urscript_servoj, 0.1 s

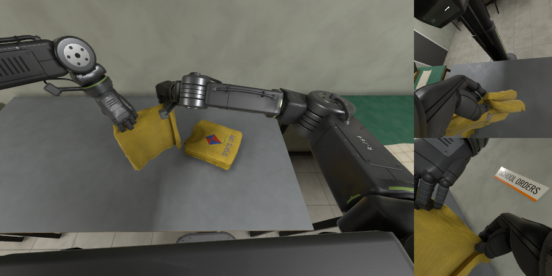R joints 75 18 -81 103 33 -57 60, 533 119 307, 23 27 -93, 77 54 35, 0, tips 14 32 104, 18 45 106, 3 44 106, -11 38 102, -23 40 92. L joints 116 55 -119 106 120 -76 -93, 451 237 308, 27 20 -94, 66 67 34, 2, tips 12 -36 103, 20 -51 105, 3 -50 104, -11 -48 103, -23 -48 91. Torso joints 825. Base. Head -3 55. Camera 126 -2 684, 57 -3 -82, -5 -100 0
servoj([1.3044, 0.3123, -1.4198, 1.8038, 0.5738, -0.9974, 1.0467]) # right
rq_move(254) # right
set_thumb([0.014, 0.032, 0.104]) # right
set_index([0.018, 0.045, 0.106]) # right
set_middle([0.003, 0.044, 0.106]) # right
set_ring([-0.011, 0.038, 0.102]) # right
set_little([-0.023, 0.040, 0.092]) # right
servoj([2.0171, 0.9575, -2.0719, 1.8579, 2.0868, -1.3316, -1.6228]) # left
rq_move(248) # left
set_thumb([0.012, -0.036, 0.103]) # left
set_index([0.020, -0.051, 0.105]) # left
set_middle([0.003, -0.050, 0.104]) # left
set_ring([-0.011, -0.048, 0.103]) # left
set_little([-0.023, -0.048, 0.091]) # left
set_torso([0.825])
set_base([0.000, 0.000, 0.0000])
set_head([-0.0534, 0.9604])

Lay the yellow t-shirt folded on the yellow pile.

servoj([1.3161, 0.3138, -1.4239, 1.7649, 0.6005, -0.9556, 0.9969]) # right
rq_move(255) # right
set_thumb([0.019, 0.071, 0.079]) # right
set_index([0.015, 0.017, 0.091]) # right
set_middle([0.004, 0.031, 0.099]) # right
servoj([2.0055, 0.9345, -2.0661, 1.8272, 2.0935, -1.3242, -1.6104]) # left
rq_move(255) # left
set_thumb([0.019, -0.069, 0.080]) # left
set_index([0.017, -0.030, 0.095]) # left
set_middle([0.004, -0.041, 0.100]) # left
set_ring([-0.010, -0.047, 0.102]) # left
